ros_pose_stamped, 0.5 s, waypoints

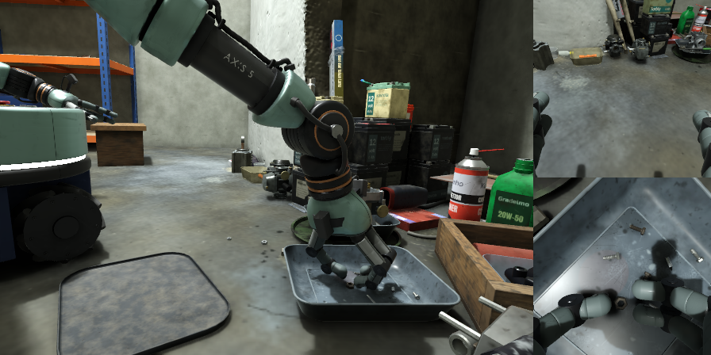R 428 -569 15, 32 -14 -94, 2 -99 15, 17, tips 0 -18 130, 12 16 131, -12 16 131. L 405 261 223, 69 -61 -39, -66 -75 0, 126, tips 0 75 145, 12 -74 147, -12 -74 147. Camera 16 -761 251, 73 66 -20, 67 -74 3
right_pose: {position: {x: 0.4281, y: -0.5694, z: 0.0154}, orientation: {x: 0.984, y: 0.021, z: 0.160, w: 0.073}}
right_gripper: {position: 0.0165}
right_thumb: {thumb_x: 0.0000, thumb_y: -0.0175, thumb_z: 0.1297}
right_index: {index_x: 0.0115, index_y: 0.0160, index_z: 0.1306}
right_middle: {middle_x: -0.0115, middle_y: 0.0162, middle_z: 0.1308}
left_pose: {position: {x: 0.4048, y: 0.2613, z: 0.2235}, orientation: {x: 0.779, y: -0.293, z: 0.517, w: 0.197}}
left_gripper: {position: 0.1261}
left_thumb: {thumb_x: 0.0000, thumb_y: 0.0752, thumb_z: 0.1454}
left_index: {index_x: 0.0115, index_y: -0.0741, index_z: 0.1465}
left_middle: {middle_x: -0.0115, middle_y: -0.0741, middle_z: 0.1465}

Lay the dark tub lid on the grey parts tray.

right_pose: {position: {x: 0.3943, y: -0.5183, z: 0.0785}, orientation: {x: 0.971, y: 0.180, z: 0.120, w: 0.105}}
right_thumb: {thumb_x: 0.0000, thumb_y: -0.0181, thumb_z: 0.1300}
right_index: {index_x: 0.0115, index_y: 0.0162, index_z: 0.1305}
right_middle: {middle_x: -0.0115, middle_y: 0.0160, middle_z: 0.1308}
left_pose: {position: {x: 0.4048, y: 0.2613, z: 0.2237}, orientation: {x: 0.779, y: -0.293, z: 0.518, w: 0.197}}
